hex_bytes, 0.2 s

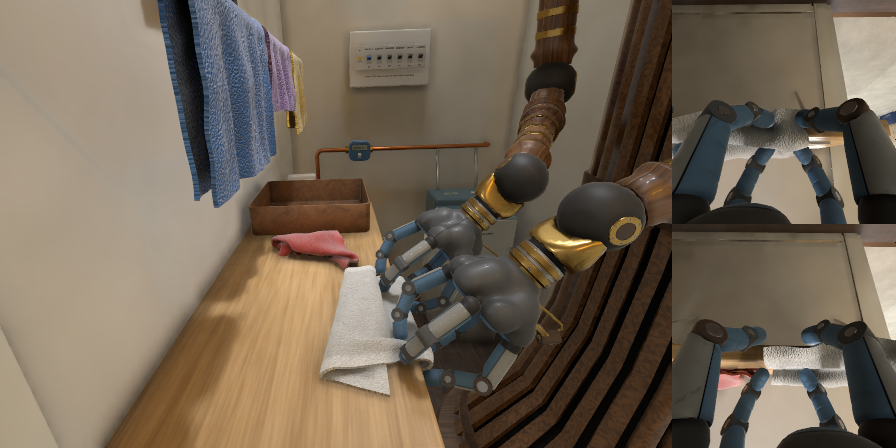R 104 345 556, -70 71 2, -51 -48 -71, 70, tips 0 -45 179, 44 0 178, 0 45 179, -44 0 178. L 100 343 374, -72 70 1, 48 51 -71, 45, tips 0 34 175, 31 1 174, 0 -31 174, -30 0 173. Base. Camera 1202, -1 36 93, 100 3 0

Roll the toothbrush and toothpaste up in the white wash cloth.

8038097DE800800800B0280081D8037D980080980C7DB80C82780080A7FC7FC7DF7E880B7E7D348007E38017D78017FC7FE8237FF81A7FD7FB800800800
